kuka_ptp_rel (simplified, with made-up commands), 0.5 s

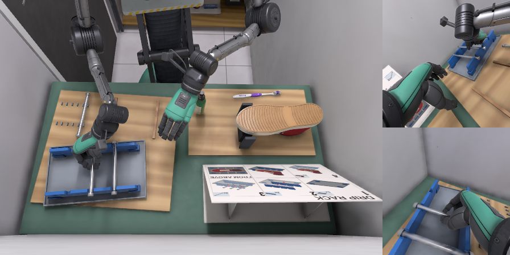R joints 20 12 -15 91 -29 -94 116, 543 -318 76, 48 -7 -87, -15 -99 -1, 1, tips 15 35 124, 16 56 126, 7 45 63, -10 43 56, -22 42 51. L joints 33 24 -49 109 29 -59 21, 470 -49 145, 12 -23 -97, -77 59 -24, 75, tips 15 -2 125, 21 -92 126, 4 -92 126, -12 -92 122, -27 -90 109. Torso joints 328. Base. Camera 782 -60 911, -35 9 -93, 19 98 3

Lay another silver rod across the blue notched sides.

R: PTP_REL {A1 0.14, A2 0.60, A3 -0.83, A4 -1.44, A5 0.70, A6 0.88, A7 1.39}
R: GRIP(0.0)
R: SET_thumb({thumb_x 0.8, thumb_y -2.7, thumb_z 1.2})
R: SET_index({index_x -0.4, index_y 3.5, index_z 1.9})
L: PTP_REL {A1 0.11, A2 -0.10, A3 -0.01, A4 -0.17, A5 0.07, A6 -0.02, A7 -0.05}
L: GRIP(75.1)
